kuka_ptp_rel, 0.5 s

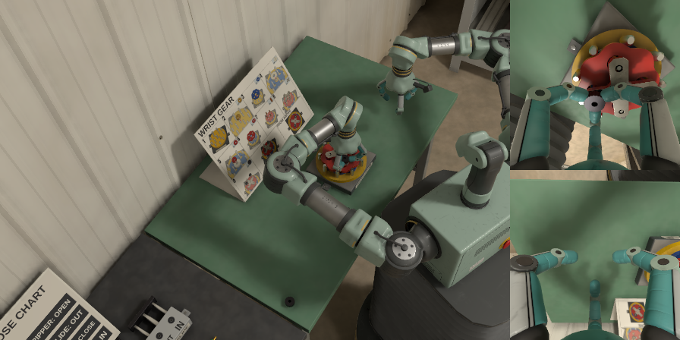R joints 104 40 -94 100 -115 113 121, 500 -201 125, 0 0 -100, 14 99 0, 56, tips 0 -35 137, 31 18 137, -31 18 137. L joints 102 22 -97 106 -113 104 47, 450 59 82, -1 2 -100, 100 -7 -1, 21, tips 0 18 131, 16 -10 131, -16 -9 131. Torso joints 297. Base. Camera -390 770 1676, 51 -24 -82, -56 -82 -11

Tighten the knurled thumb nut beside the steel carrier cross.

R: GRIP(55.1)
L: PTP_REL {A1 3.32, A2 -0.38, A3 -4.46, A4 0.21, A5 4.41, A6 -5.76, A7 -52.51}
L: GRIP(5.8)
